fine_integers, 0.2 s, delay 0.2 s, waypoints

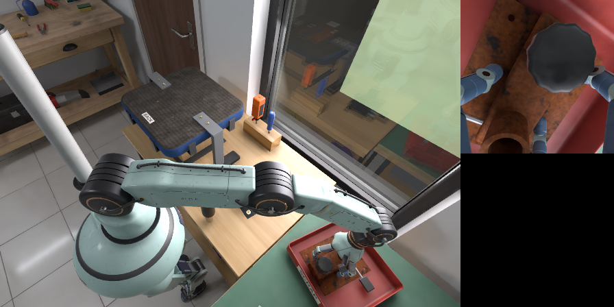R 424 -463 31, -23 7 -97, 27 96 0, 86, tips 0 -53 147, 44 27 146, -41 28 146. Base. Camera 11 -409 916, 40 47 -79, 76 -65 0
42353,-46279,3087,-3925,-28699,-523,8623,0,-5255,14671,4411,2654,14603,-4054,2809,14564,0,0,0

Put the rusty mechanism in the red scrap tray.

42411,-46103,6357,-4004,-28517,-249,10725,0,-5355,14671,4711,2654,14703,-6777,3005,14485,6,27,0
